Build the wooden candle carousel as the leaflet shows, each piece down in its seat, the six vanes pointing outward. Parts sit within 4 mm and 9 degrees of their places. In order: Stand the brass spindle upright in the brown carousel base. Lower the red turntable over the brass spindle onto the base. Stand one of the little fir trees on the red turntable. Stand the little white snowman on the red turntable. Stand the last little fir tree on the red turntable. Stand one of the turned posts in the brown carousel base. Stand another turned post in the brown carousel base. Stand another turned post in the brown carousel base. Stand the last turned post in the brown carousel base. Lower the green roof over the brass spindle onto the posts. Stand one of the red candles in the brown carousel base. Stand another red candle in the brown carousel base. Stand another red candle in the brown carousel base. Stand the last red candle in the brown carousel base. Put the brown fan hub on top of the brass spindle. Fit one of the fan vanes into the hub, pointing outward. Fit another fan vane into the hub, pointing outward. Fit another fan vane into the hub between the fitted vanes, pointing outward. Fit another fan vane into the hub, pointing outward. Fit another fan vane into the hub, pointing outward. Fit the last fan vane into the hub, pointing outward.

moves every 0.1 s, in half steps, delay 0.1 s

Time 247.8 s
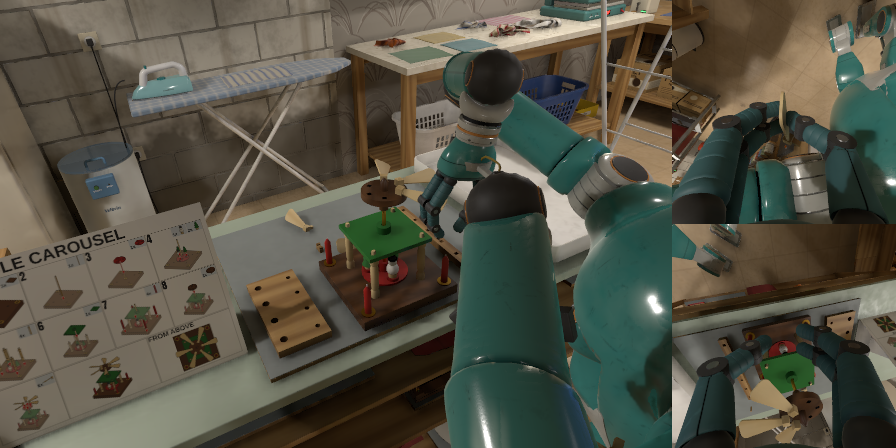C533 R535601402480598497408480465026t500478645i512521647m488521647e557567475 L546609321522590462563517576000t500508644i512493645m488496646e520566271

L489482546496458482500
L481476554494448476500
L471472558490442474500
L463470559488442472500e486502526
L457470559484444472500
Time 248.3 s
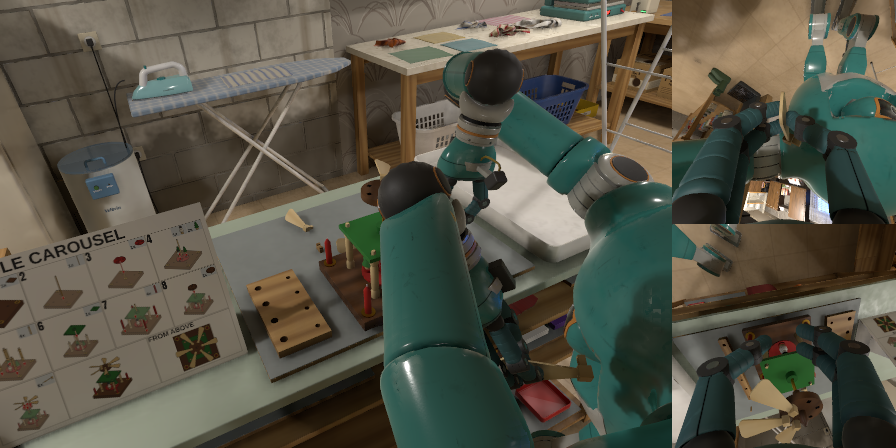C533 R535601402480598497408480465026t500478645i512521647m488521647e557567475 L541602335554580474527514595000t500508644i512493645m488496646e516568277

L453468563480446470500
L449468567477448468500
L445470571475450468500
L445470577471452466500
L447470581469454464500e483506568
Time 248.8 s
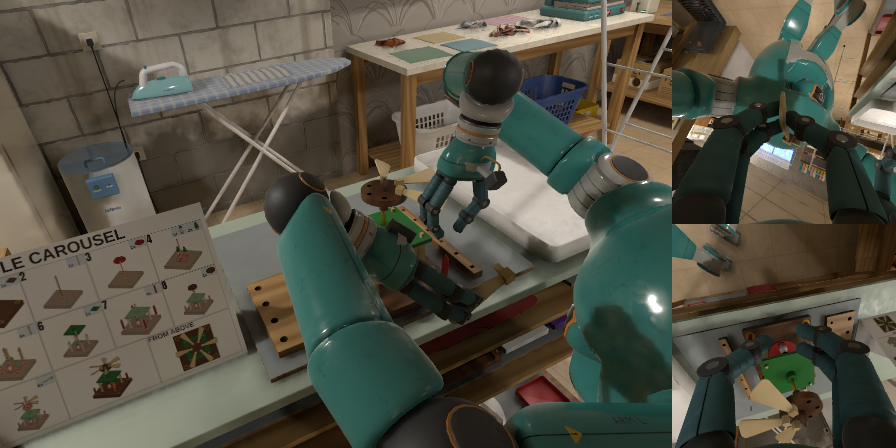C533 R535601402480598497408480465026t500478645i512521647m488521647e557567475 L528593354583556494485533593000t500508644i512493645m488496646e510569288

L449472587467456463500
L452474593467460461500
L456480597465462459500
L460484597463466457500
L466488599463470455500
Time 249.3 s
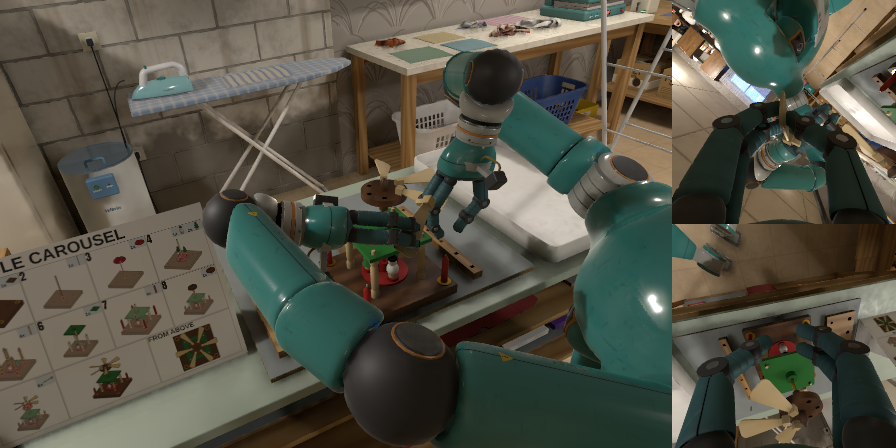C533 R535601402480598497408480465026t500478645i512521647m488521647e557567475 L515586376595527514471564571000t500508644i512493645m488496646e506574310

L472494598463472453500
L480502594463476451500
L485510590465480447500
L493520582465486445500e503552544
L501530570465490445500
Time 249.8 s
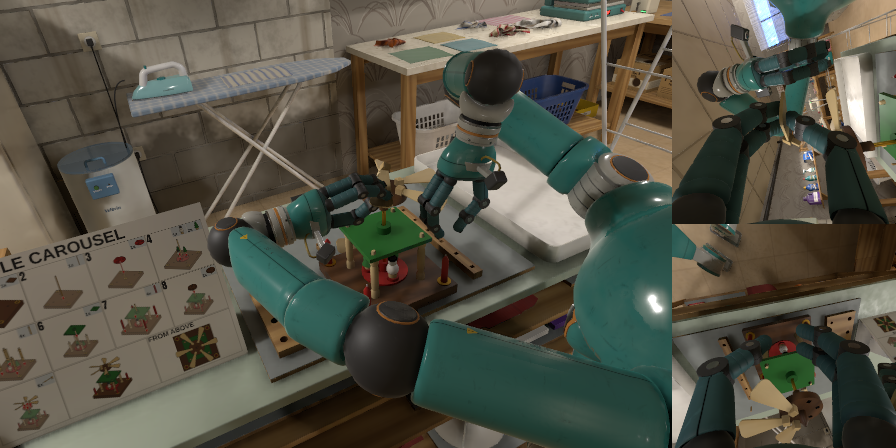C533 R535601402480598497408480465026t500478645i512521647m488521647e557567475 L507585405593487534499593536000t500508644i512493645m488496646e505588330

L511540556467494447500
L517546538471496450500
L512544520481498466500
L506538508492500482500
L504524504
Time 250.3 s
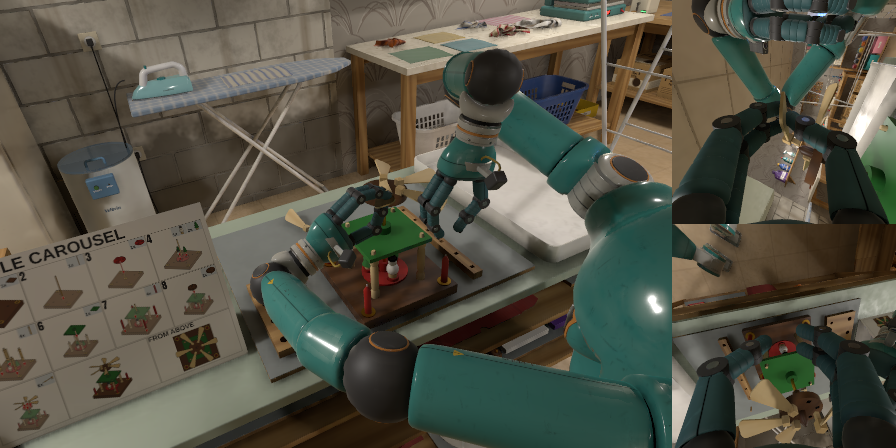C533 R535601402480598497408480465026t500478645i512521647m488521647e557567475 L509595416581460544538592514000t500508644i512493645m488496646e504600331

hold
L502500500500498500500
hold
L498500498500500500500
hold
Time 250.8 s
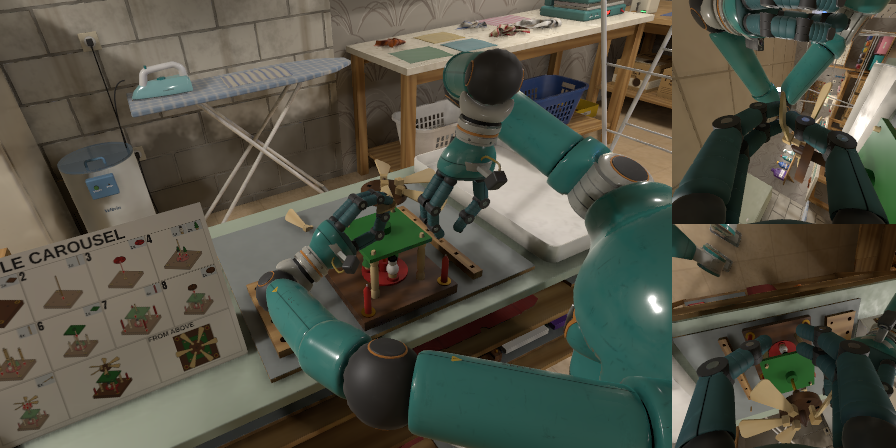C533 R535601402480598497408480465026t500478645i512521647m488521647e557567475 L510597417580459544540591513000t500508644i512493645m488496646e504603331

L500500500
hold
L502504500498500496500
L502508500496500494500
L500510500496500496500
L500510500498500498500
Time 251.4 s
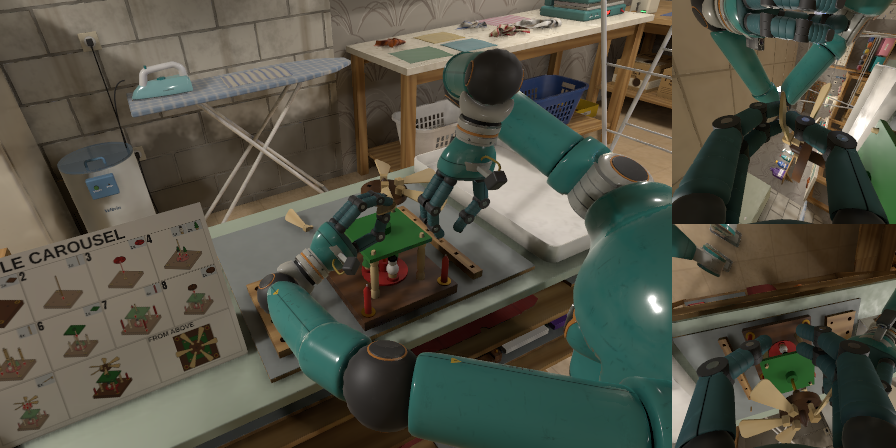C533 R535601402480598497408480465026t500478645i512521647m488521647e557567475 L510597417579458545541590512000t500508644i512493645m488496646e504603330

L500510502
L500508500
L500504500
hold
hold
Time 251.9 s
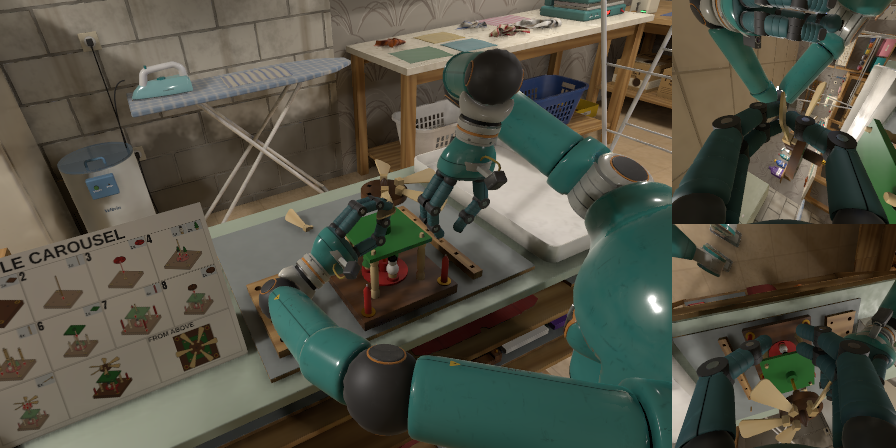C533 R535601402480598497408480465026t500478645i512521647m488521647e557567475 L510600417578457545543590511000t500508644i512493645m488496646e504605330

L500508500
L500516500
hold
L500504500
Le500496504
hold
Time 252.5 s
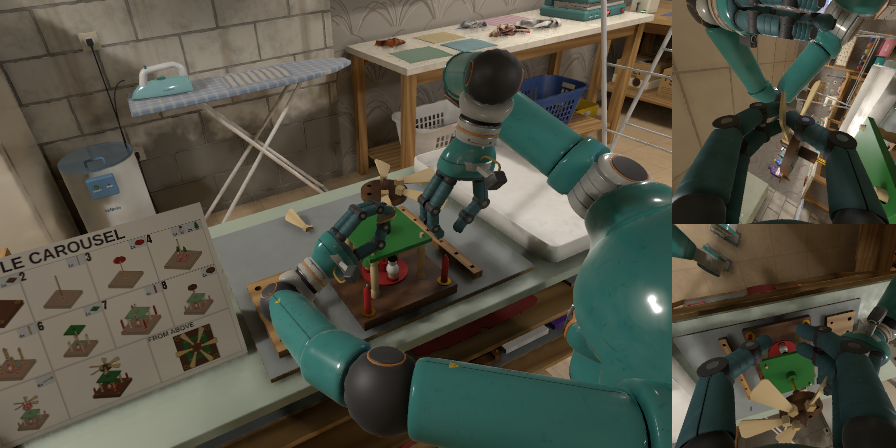C533 R535601402480598497408480465026t500478645i512521647m488521647e557567475 L510602417578457545543590511000t500508644i512493645m488495646e504606331

hold
Lt500485493i500512494m500515492
Lt500495498i500504499m500505498
Lt500501500i500499500m500499500
Lt500502500i500498500m500498500
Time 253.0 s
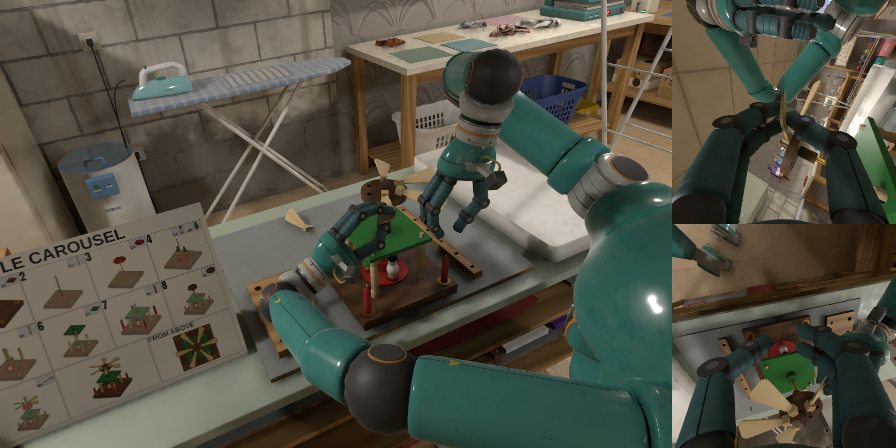C533 R535601402480598497408480465026t500478645i512521647m488521647e557567475 L510602417578457545543590511000t500509644i512492645m488495646e504605331

Lt500503500i500497500m500497500
Lt500504500i500496500m500496500
Lt500506500i500494500m500491500
Lt500504501i500496501
Li500497501
Lt500501501i500498501
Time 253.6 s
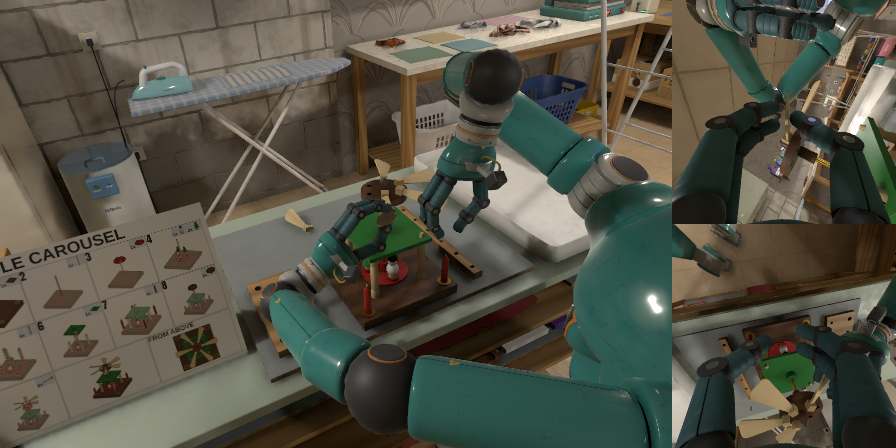C533 R535601402480598497408480465026t500478645i512521647m488521647e557567475 L510602417578457545543590511012t500516645i512486646m488487646e504605331

hold
hold
Rt500501500i500499500m500499500 L482510490
R498498502500502500500 L464518479
R492492506498516502500 L455522469
R486482514494534506500 L453522457
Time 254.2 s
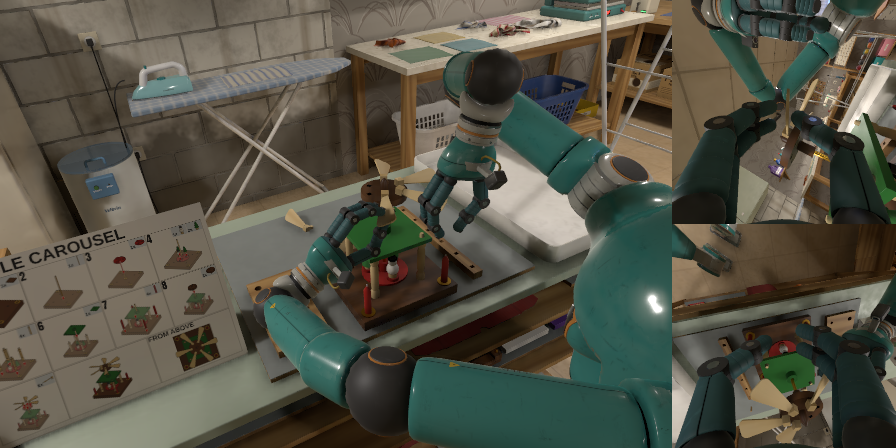C533 R535601402480598497408480466025t500478645i512521647m488521647e557567475 L506604414578457545543590511015t500517646i512484646m488484646e504608331

R478474524492554508500 L457512433
R469470533490568510500 L463500411e483488436
R463470535486576512500 L470492398e483476420
R459474539482580514500 L476488396e489476412
R455480543480582516500 L480484396e493476414
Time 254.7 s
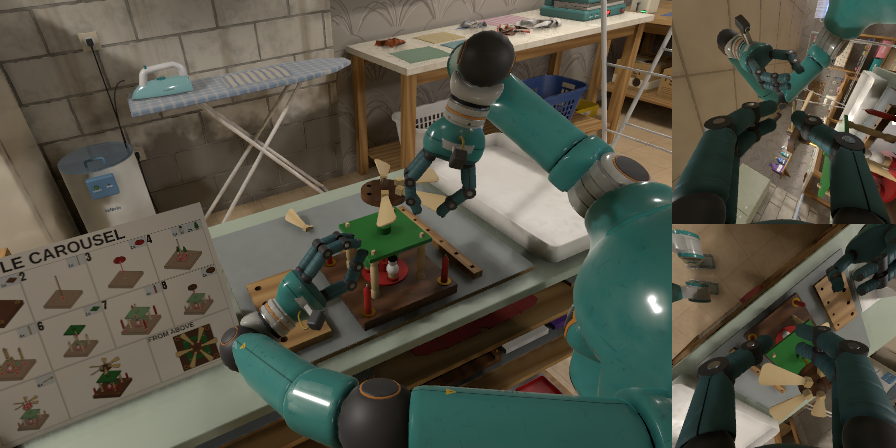C533 R527594409472596502406472518025t500479645i512520647m488520647e562563477 L496606394578457545543590511015t500517646i512484646m488484646e501608319

R453484545478582516500 L482482396e499484414
R451488545476580518500 L484482404e503494422
R451492545476580518500 L487486414e507502432
R451498549474580518500 L489490434e507506450
R449500551470578518500 L491494456e506506470
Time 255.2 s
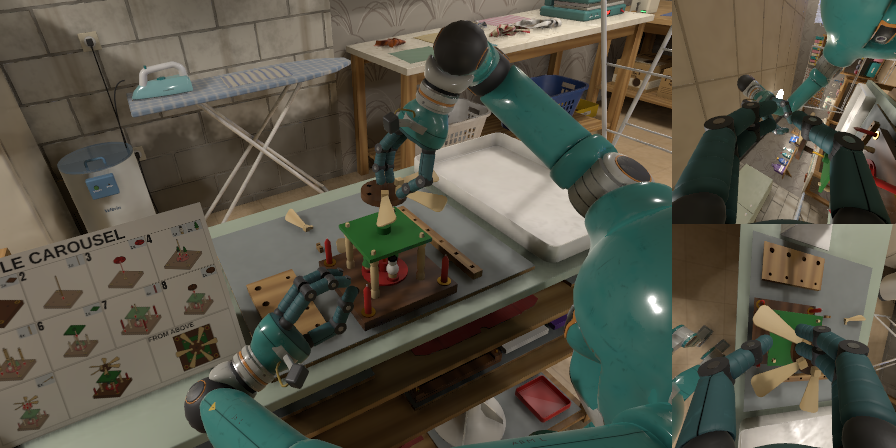C533 R514590421461592508452472583025t500479645i512520647m488520647e567563480 L492602367578457546542590511015t500517646i512484646m488484646e502604297

R449506553468576519500 L496498478
R451508553468576521500
R451512555466576521500
R451514555462576519500e512514514
R453518557462576519500
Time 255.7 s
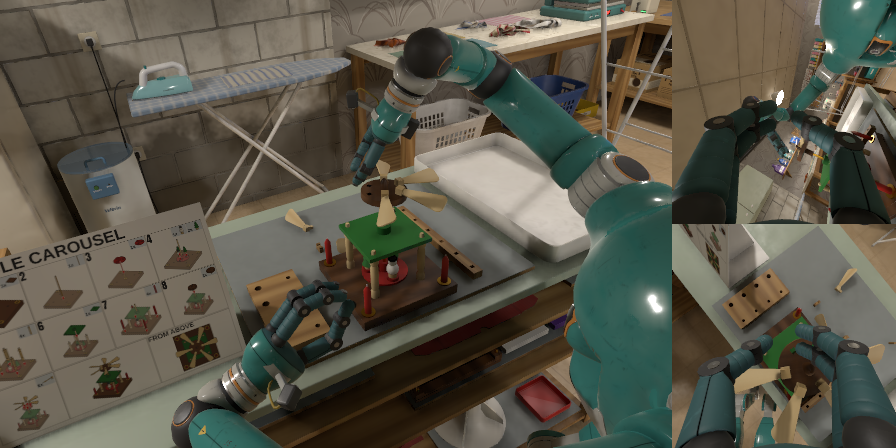C533 R501591434454588513517495598025t500479645i512520647m488520647e569566484 L491601361578458545542590511015t500517646i512484646m488484646e502605292

R455518559462574519500
R457522561460574519500
R459526561458572519500
R459528559458572517500
R461528559456572517500e506514510
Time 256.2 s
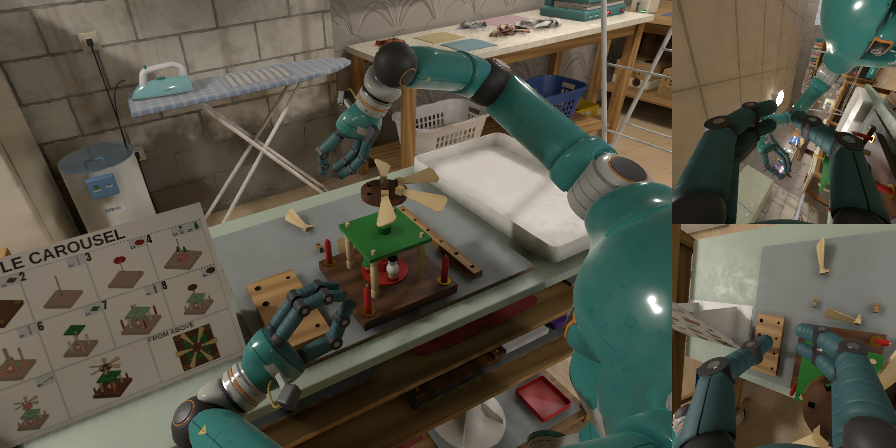C533 R487597452449585515577537552025t500479645i512520647m488520647e571572488 L491601361578458545542590511015t500517646i512484646m488484646e502605292

R463532561456572517500
R465534561454572515500
R467538561454572515500
R469538559454570515500
R471538556454570513500
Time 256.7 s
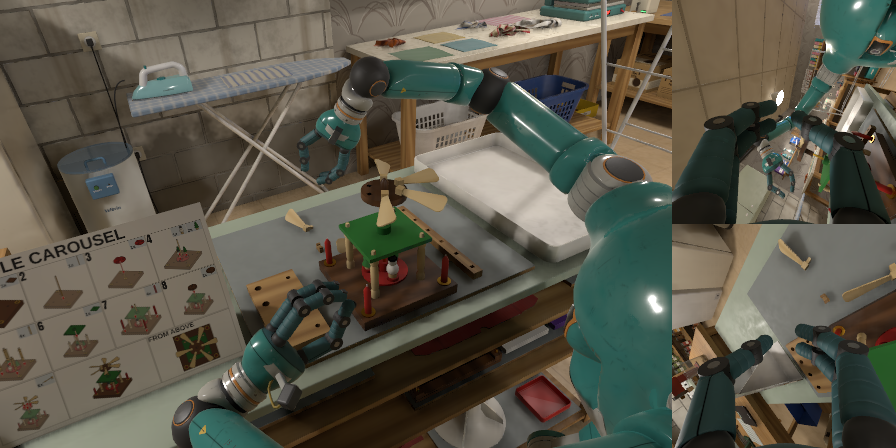C533 R477606468448584515580554474025t500479645i512520647m488520647e572577491 L491601361578458545542590511015t500517646i512484646m488484646e502605292

R473540556454570511500 L500500500
R475544554454570511500
R477548552452572509500e496516502
R479552550452572509500
R481552548454572509500
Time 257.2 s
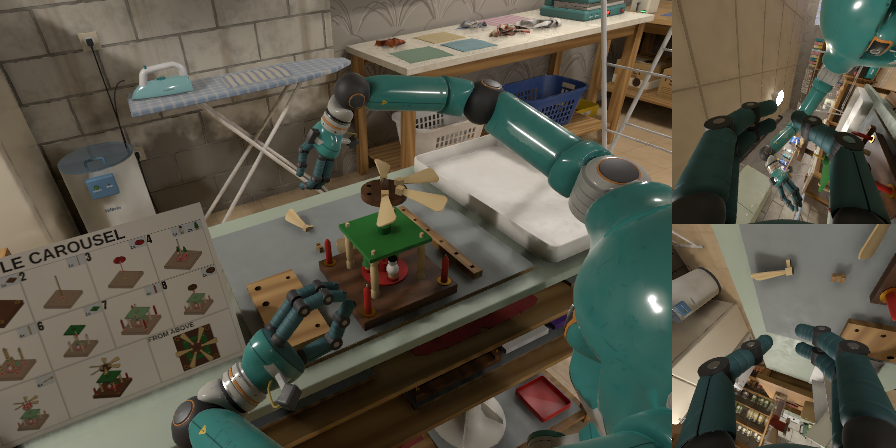C533 R469618483450586512535533412025t500479645i512520647m488520647e571583492 L491601361578458545542590511015t500517646i512484646m488484646e502605292

R483556546454572507500
R483558544454572505500
R485564540454572503500
R487564536456570503500
R488560528460564503500
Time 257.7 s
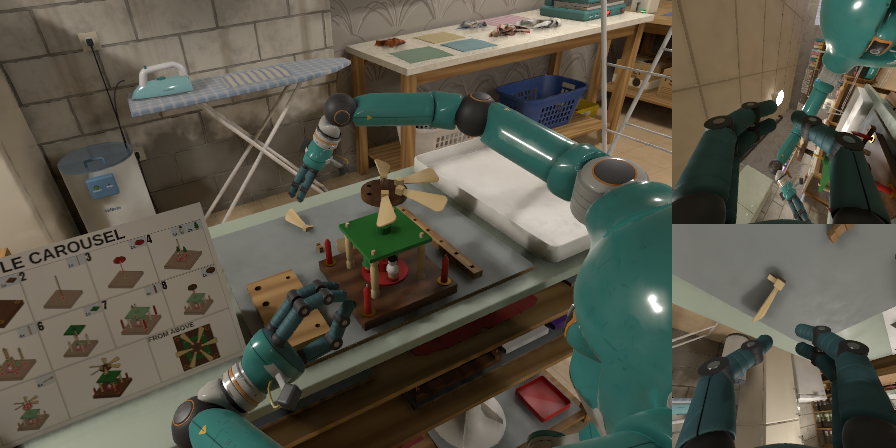C533 R465633494452587508475495403025t500479645i512520647m488520647e567590491 L491601361578458545542590511015t500517646i512484646m488484646e502605293

R490554522466556503500
R492542514476542502500
R496528510484530500500
R498514504492514500500
R500504502
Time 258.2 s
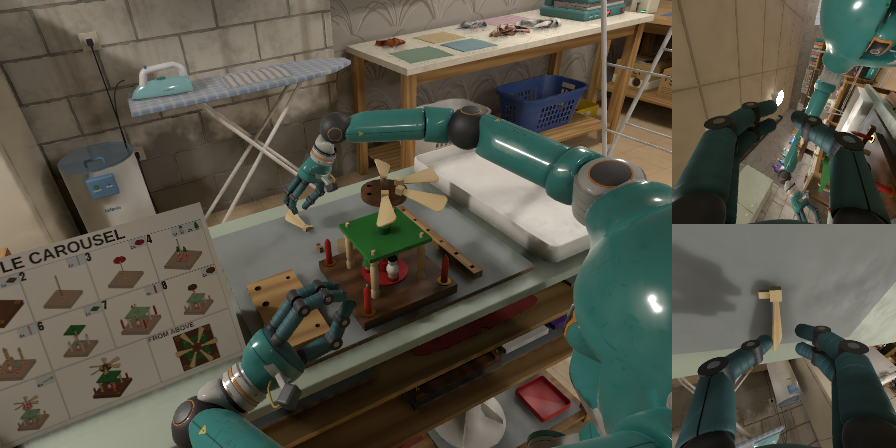C533 R462647501454589505430468436025t500479645i512520647m488520647e563596490 L491601361578458545542590511015t500517646i512484646m488484646e502605293

R500500500500500500500
hold
R500502500
R500510502
R498522502498500500500
R496526500
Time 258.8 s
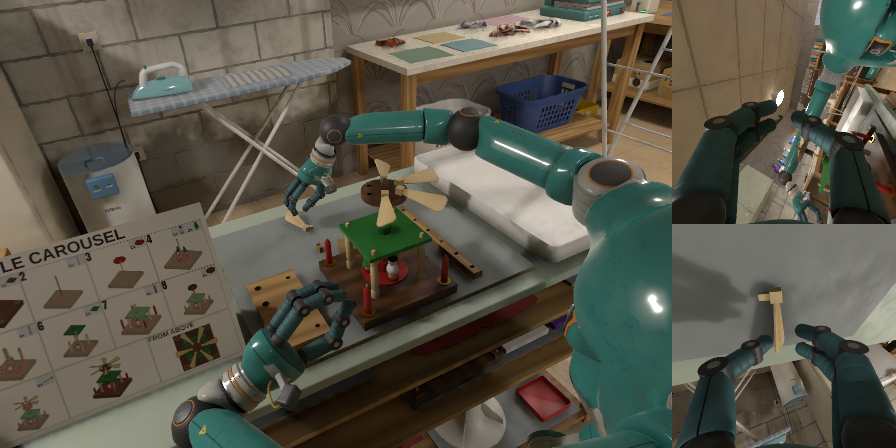C533 R462649501454589505429467438025t500479645i512520647m488520647e563597490 L491601361578458545542590511015t500517646i512484646m488484646e502605293

R494526500
R494524502
R496522500
R498514500
hold
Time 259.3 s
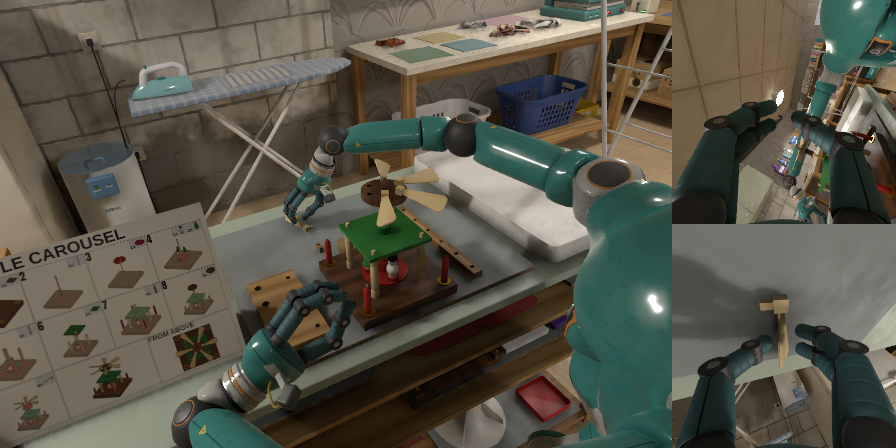C533 R460656501455589504429466438025t500479645i512520647m488520647e561600489 L491601361578458545542590511015t500517646i512484646m488484646e502605293

hold
Rt500503500i500495500m500496500
Rt500504500i500494500m500495500
Rt500504500m500495500
Rt500504500i500494499m500495500
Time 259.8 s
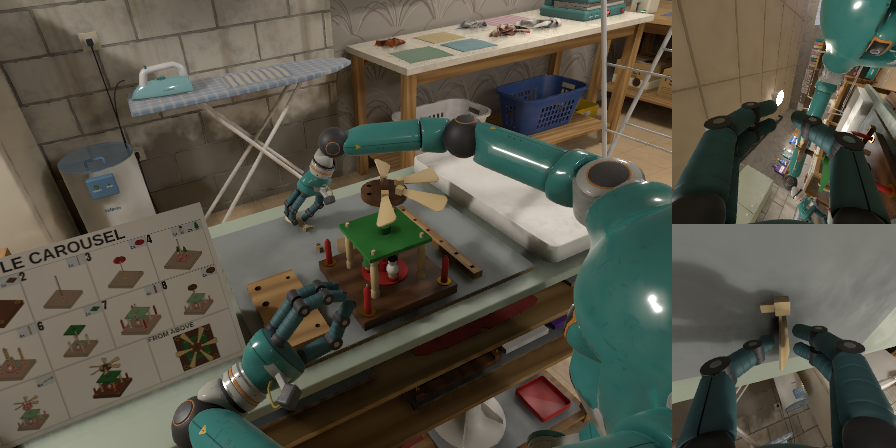C533 R460656501454589504429466438018t500482645i512516647m488517647e561601489 L491601361578458545542590511015t500517646i512484646m488484646e502605293

Rt500504500i500494499m500495500
Rt500504500i500494500m500495500
Rt500504500i500495500m500495500
Rt500504500i500496500m500495500
Rt500504500i500495500m500495500
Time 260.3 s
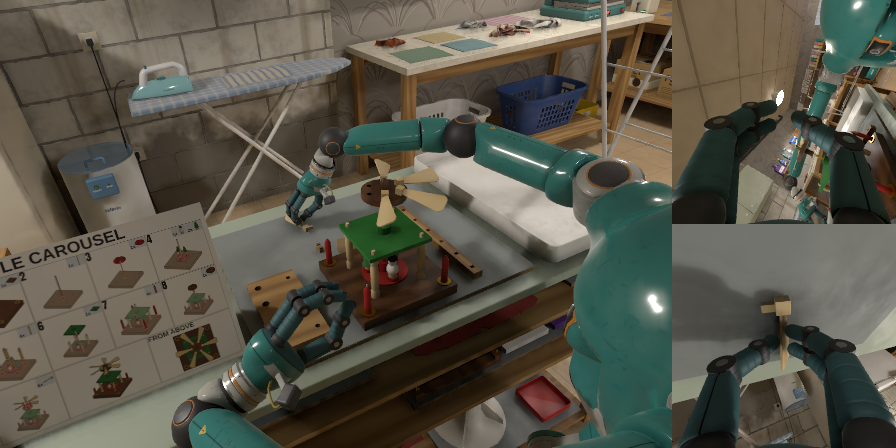C533 R460656501454589504429466438006t500487645i512509647m488510647e561601489 L491601361578457545542590511015t500517646i512484646m488484646e502605293

Rt500504500m500495500
Rt500500501i500499500m500498500
Rt500508496i500493496m500493496
Rt500518491i500486493m500487493
Rt500524486i500481490m500482490
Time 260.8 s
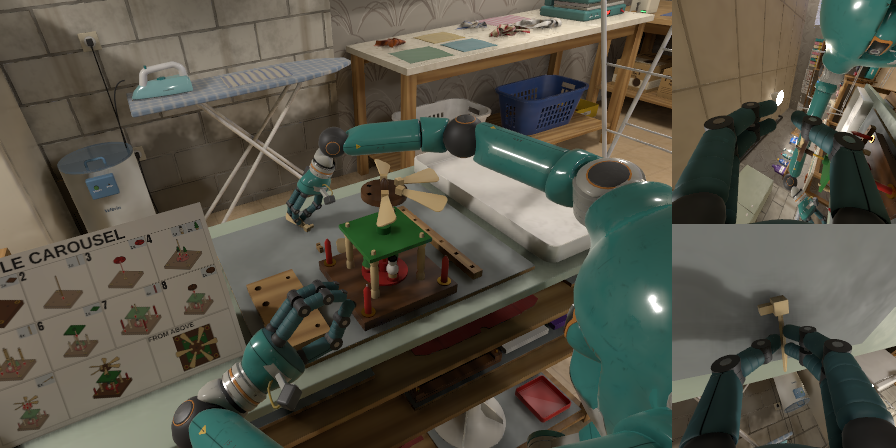C533 R460656501454589504429466438000t500490645i512506646m488506646e561601489 L491601361578458545542590511015t500517646i512484646m488484646e502605293

hold
Rm500482491
hold
hold
R500478500
R502456500
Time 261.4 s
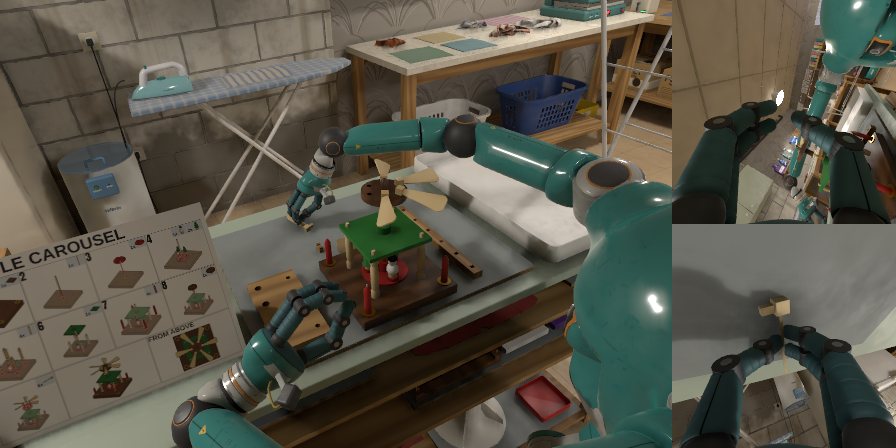C533 R460656501454589504429466438000t500492644i512505646m488506646e561601489 L491601361578457545542590511015t500517646i512484646m488484646e502605293

R506444498504494494500
R514442494510488486500
R536434487514482478500e498452492 Le500498500
R558426483514478472500
R566426483512478472500
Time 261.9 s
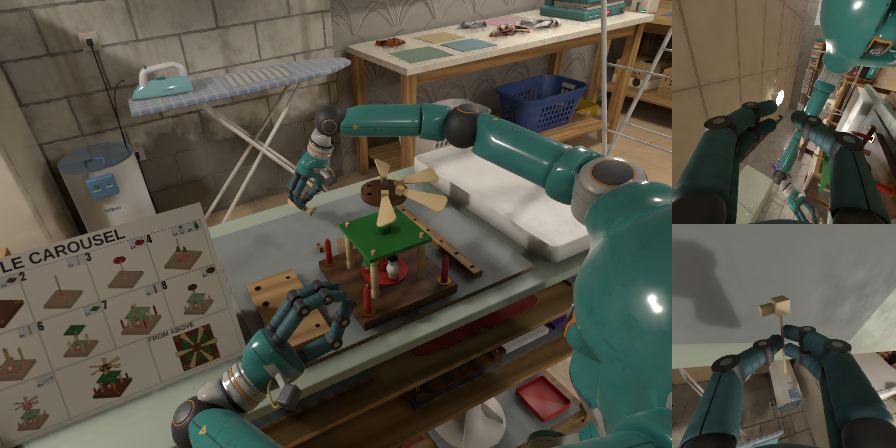C533 R465642500463593506432477430000t500492644i512505646m488506646e561592488 L490601361578457545542590511015t500517646i512484646m488484646e502605293

R562436483512478474500
R546454487510482478500
R530470492506488484500
R514486496502494490500
hold
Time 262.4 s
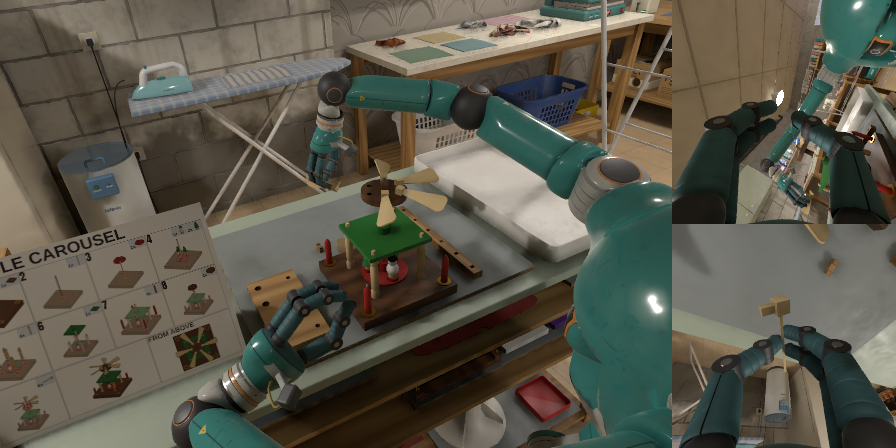C533 R478627497480597510442497419000t500492644i512505646m488506646e564583488 L491601361578457545542590511015t500517646i512484646m488484646e502605293

hold
hold
hold
B502502500
B509509500
B518517500
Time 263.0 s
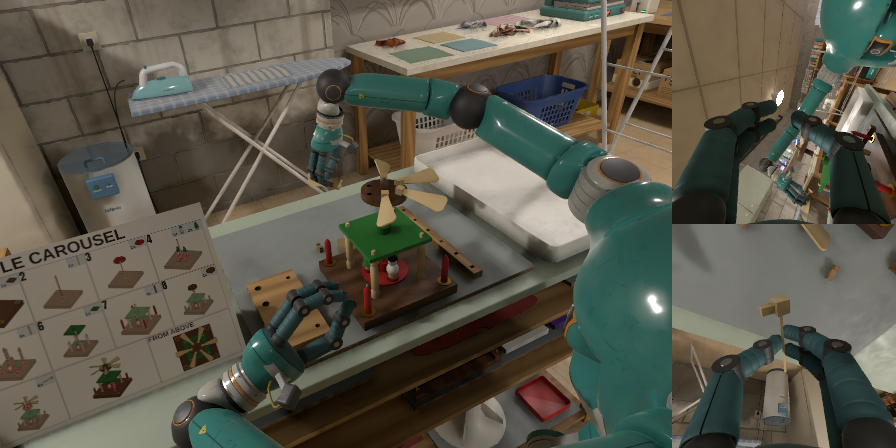C533 R479626497483598510443499418000t500492644i512505646m488506646e563583487 L491601361579458545542590511015t500517646i512484646m488484646e502605292

B523522500
B523522501
B517516501
B507507500
hold
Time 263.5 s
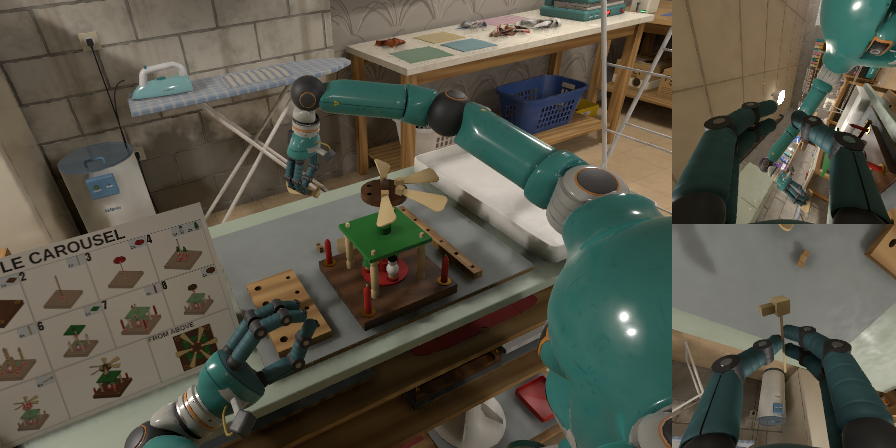C533 R466626488483598511443499418000t500492644i512505646m488506646e550583480 L477601353578457545543590511015t500517646i512484646m488484646e490605285

hold
R502500500
hold
hold
Ri500481490m500483492
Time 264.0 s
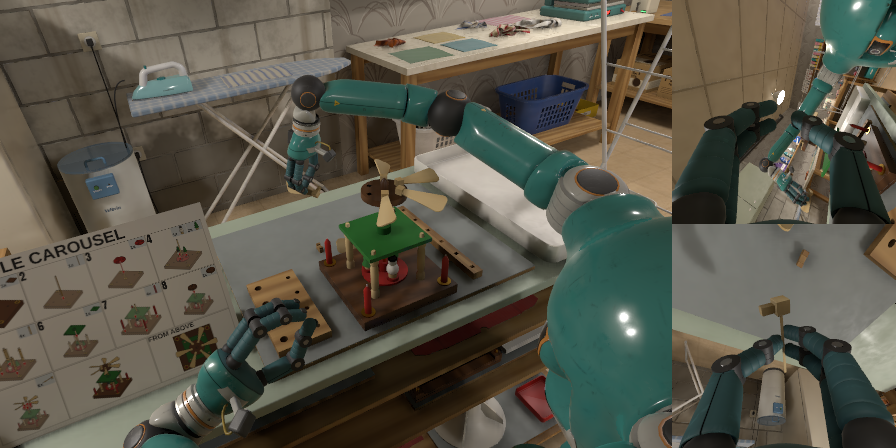C533 R467626489483598511443499418000t500492644i512505646m488506646e550583480 L478601354578457545542590511015t500517646i512484646m488484646e490605285

hold
hold
R512488490492500510500
R524472480482500522500
R540454469472498530500
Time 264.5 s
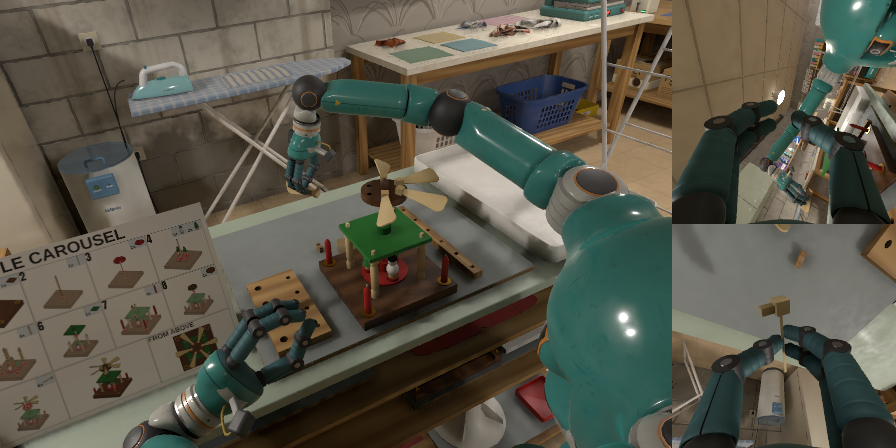C533 R467625488480598508443495418000t500492644i512505646m488506646e553583481 L478601353578457545542590511015t500517646i512484646m488484646e490605285

R547440455467492535500
R545432441459482535500
R541426429452472531500
R533430427450464523500
R525438428450458517500
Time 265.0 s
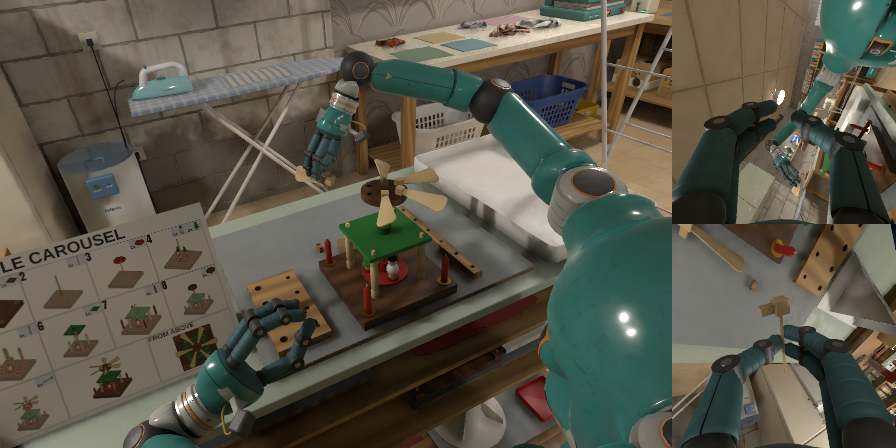C533 R478609474454585473460453421000t500492644i512505646m488506646e576582491 L478601354578458545542590511015t500517646i512484646m488484646e490605285

R517448432448456511500
R513456436448456505500
R509466440448456501500
R509472442448456501500
R509480448448458497500
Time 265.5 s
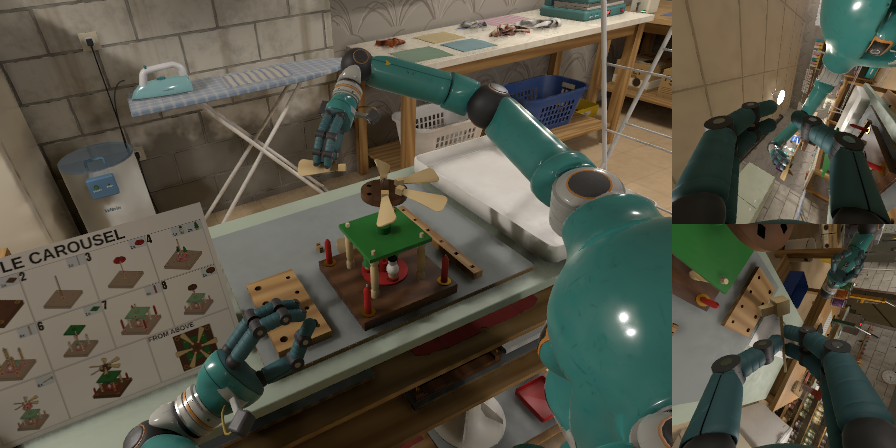C533 R484595454470556423492418444000t500492644i512505646m488506646e572586491 L478601354578458545542590511015t500517646i512484646m488484646e490605285

R509488452448462495500
R511496456446464493500e452542489
R513502460444466491500e458550487
R515510466442468489500e466556489
R520518472442472487500e478562492
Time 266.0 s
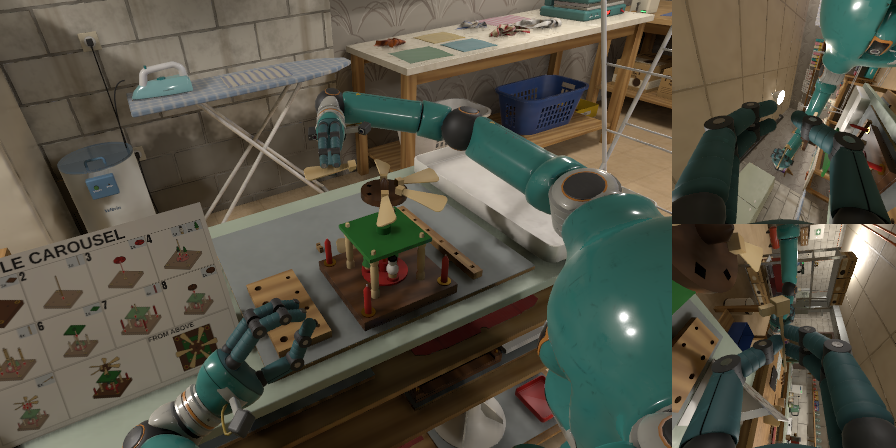C533 R488590441504510401498400490000t500492644i512505646m488506646e559597487 L478601354578458545542590511015t500517646i512484646m488484646e490605285

R522524478444476485500
R526526484446478485500
R520536490460486487500
R510534496478492492500
R504520498492496498500
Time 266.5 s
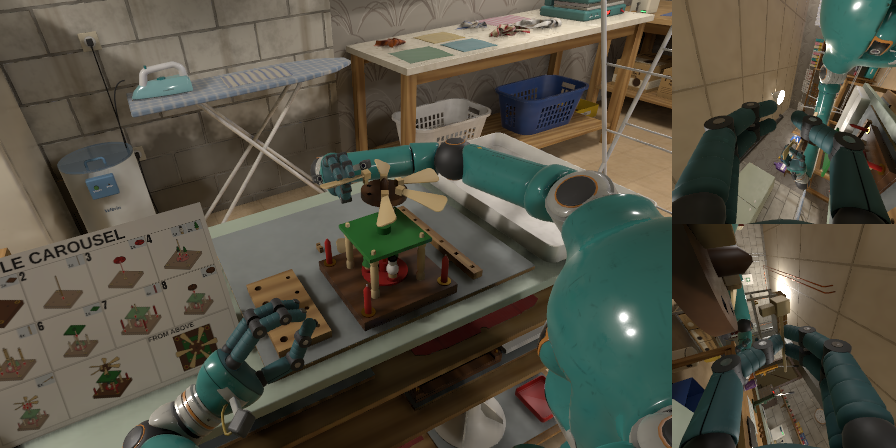C533 R494596435521460411482409536000t500492644i512505646m488506646e556614486 L478601354578458545542590511015t500517646i512484646m488484646e490605285

hold
R502502500500500500500
hold
hold
R500506498492502496500
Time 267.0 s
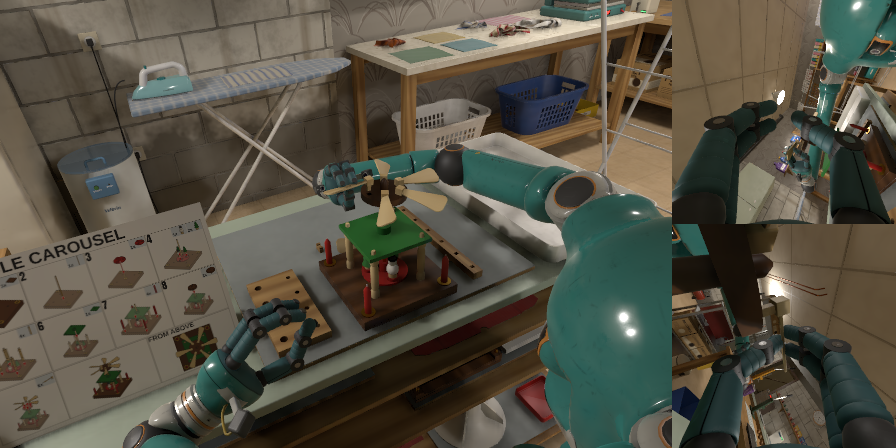C533 R495599435523456413481410540000t500492644i512505646m488506646e556616485 L478601354578458545542590511015t500517646i512484646m488484646e490605285

R502510498486502494500
R502512500488502494500
R500510500
R500510500498500500500
R500510500
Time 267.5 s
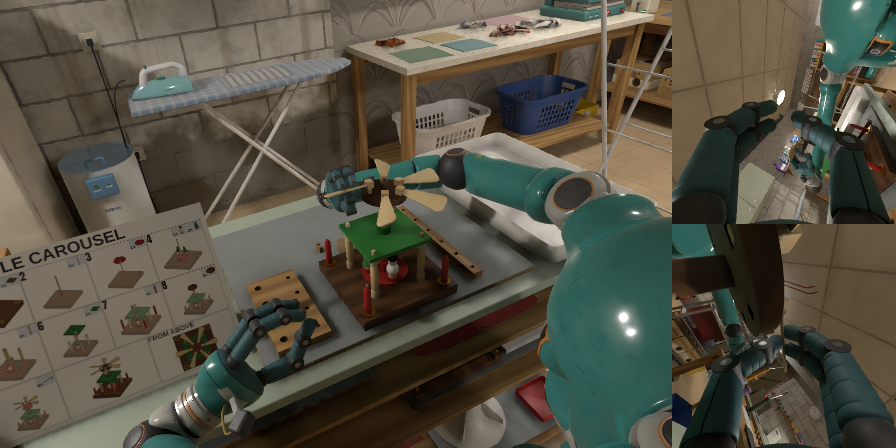C533 R495601435519449416478414547000t500492644i512505646m488506646e558619486 L478601354578457545542590511015t500517646i512484646m488484646e490605285

hold
hold
hold
R500510500
R500516500502498500500
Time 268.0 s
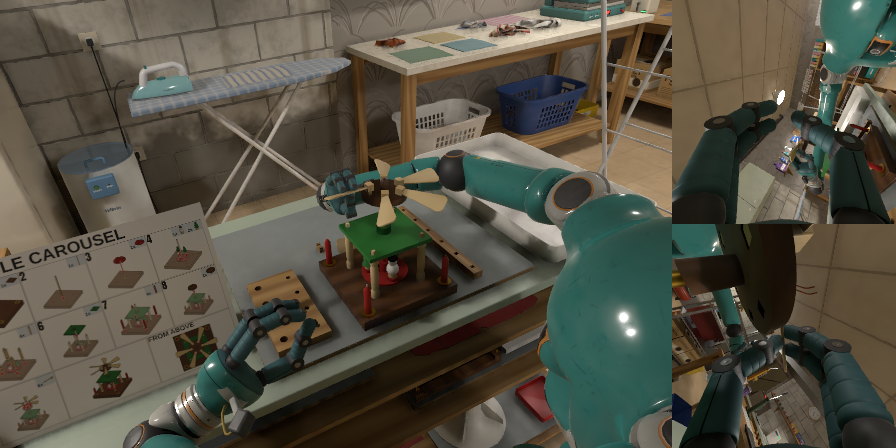C533 R495602435520449416478415547000t500492644i512505646m488506646e558620486 L478601354578458545542590511015t500517646i512484646m488484646e490605285

R500512500t500521488m500482491
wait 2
Rt500516492i500485493m500486494
Rt500506498i500495498m500495498
Rt500499500i500501500m500501500
Rt500498500i500502500m500502500
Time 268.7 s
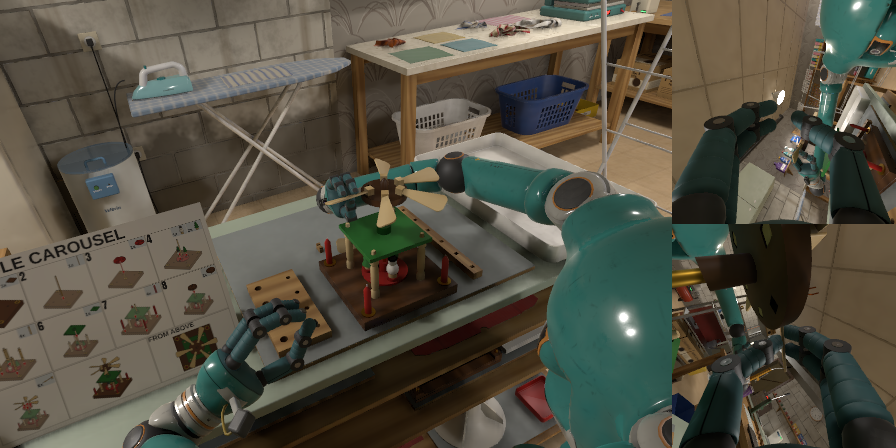C533 R495604435520449416478414546000t500491645i512506646m488506647e557621485 L478601354578457545542590511015t500517646i512484646m488484646e490605285

Rt500497499i500503499m500503499
Rt500496499i500504499m500504499
Rt500493500i500508500m500508500
Rt500495501
hold
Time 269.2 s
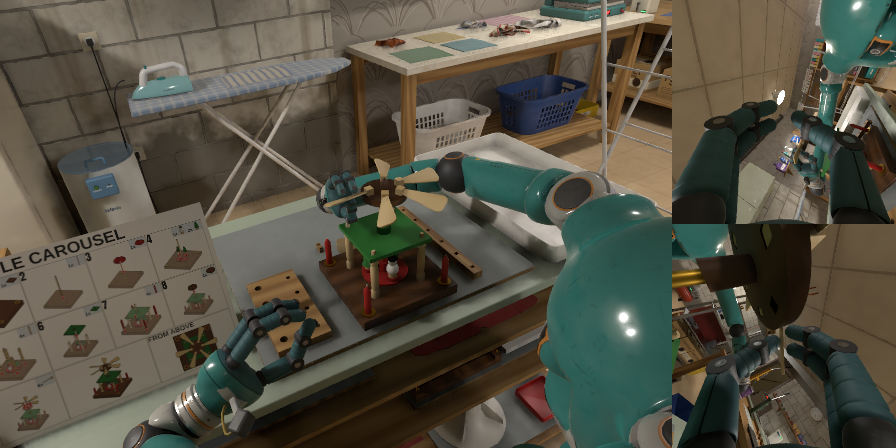C533 R495604435520450416478414546008t500486644i512511646m488511646e557621485 L478601354578457545542590511015t500517646i512484646m488484646e490605285

hold
hold
hold
R494514520
R491526542502502504500t500496500i500505500m500504500
R489524546506514518500
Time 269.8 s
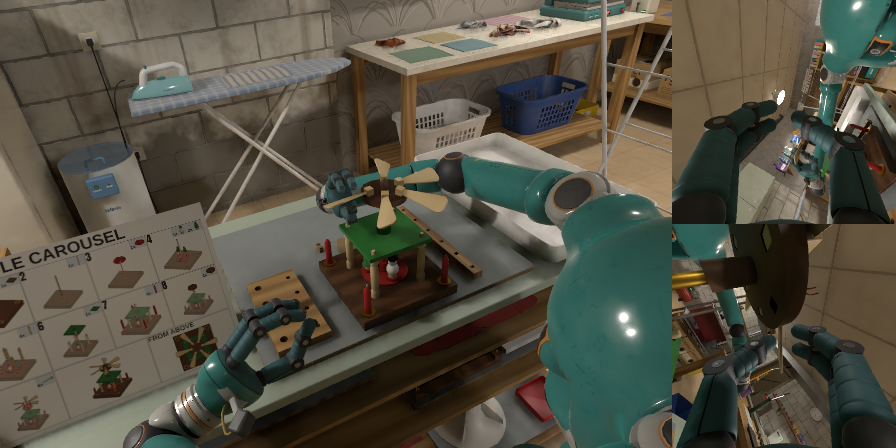C533 R495605436521450416478414546016t500483645i512516646m488516647e557621485 L478601354578458545542590511015t500517646i512484646m488484646e490605285

R491514538513524534500m500504500
R495508532519530546500
R498504528523530554500
R500504528525528558500
R500506530525526558500
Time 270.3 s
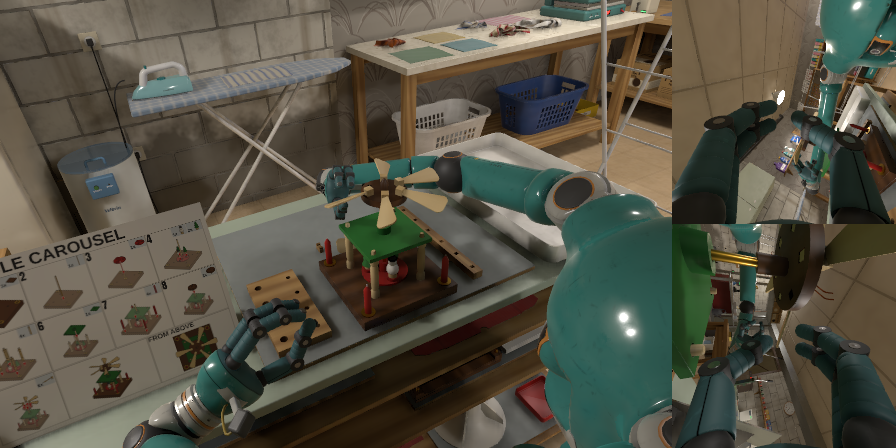C533 R493610447516467407517408535025t500479645i512521646m488520647e556620484 L478601354578458545542590511015t500517646i512484646m488484646e490605285

R501506532527520558500
R501508532529516560500
R503508532529512562500
R503510532529508562500
R503512532531502560500
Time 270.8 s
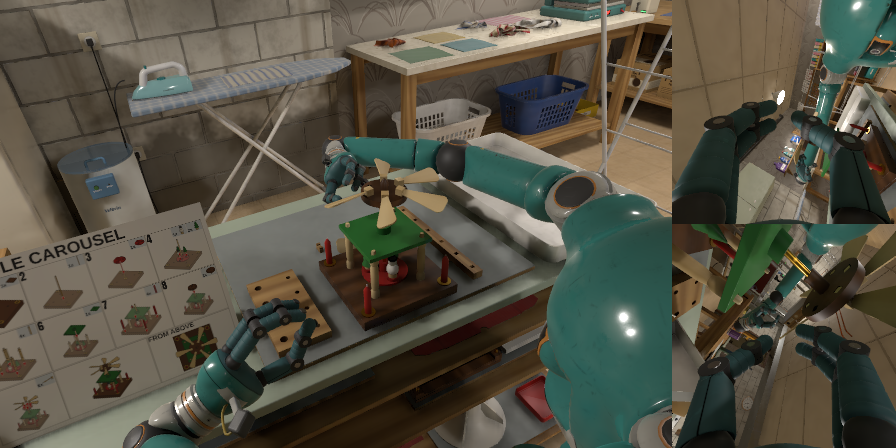C533 R492613456508498400570429507025t500479645i512521646m488521647e557613486 L478601354578457545542590511015t500517646i512484646m488484646e490605285

R505512532533498559500
R502514530533492559500
R502516530533488559500e494472502
R502518530531482558500e500466498
R502518530531478556500e498466498
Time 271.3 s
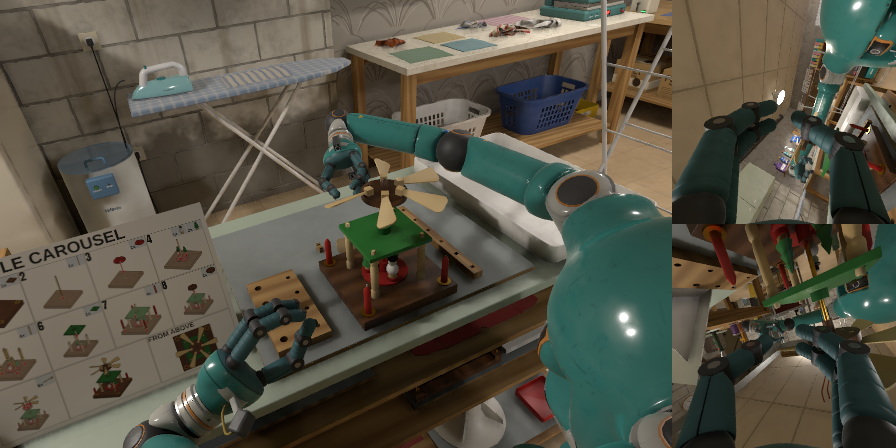C533 R493617464504527404596473497025t500479645i512521646m488521647e557607487 L478601354578457545542590511015t500517646i512484646m488484646e490605285

R500520526533474555500e498468500
R500522524531470554500
R500522522531466552500
R498526518529462550500
R496526514529458548500
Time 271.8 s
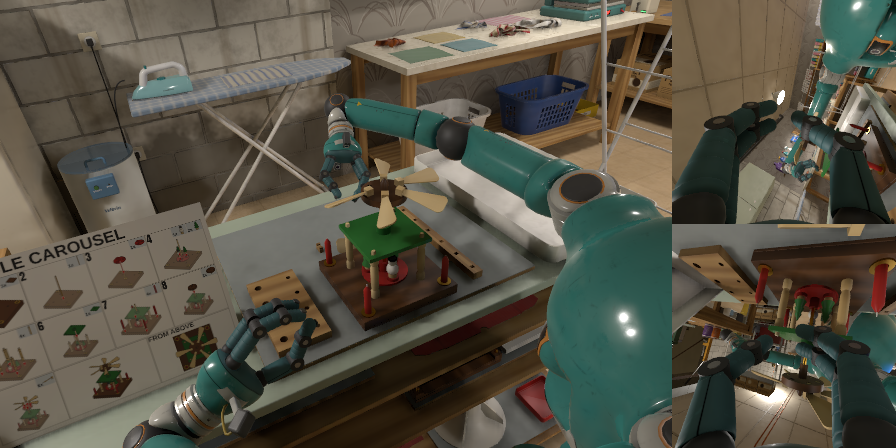C533 R493623472505555416595523520025t500479645i512521646m488521647e557600486 L478601354578457545542590511015t500517646i512484646m488484646e490605285

R494528512527456546500
R494530510525454544500
R494532506525452542500
R496532502525450540500
R496534500523448538500
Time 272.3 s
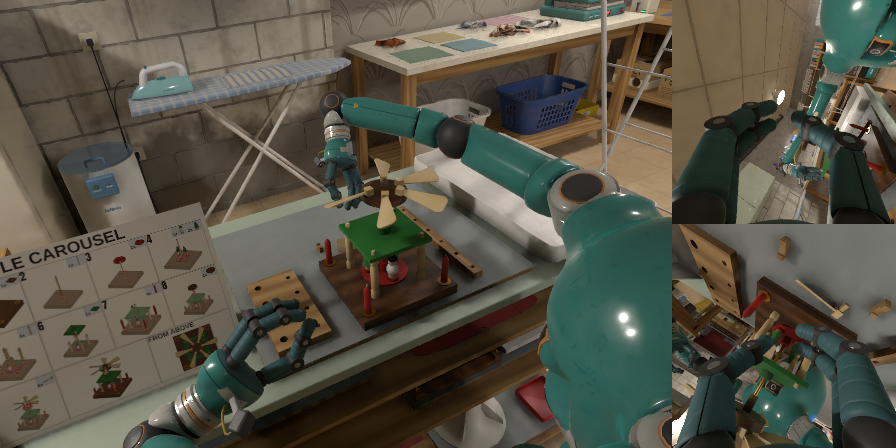C533 R492632476507577437556549566025t500479645i512521646m488521647e557600487 L478601354578457545542590511015t500517646i512484646m488484646e490605285

R496536498523446536500
R496536494521446534500
R498536492519446532500
R502536492518446530500
R504530494516456524500
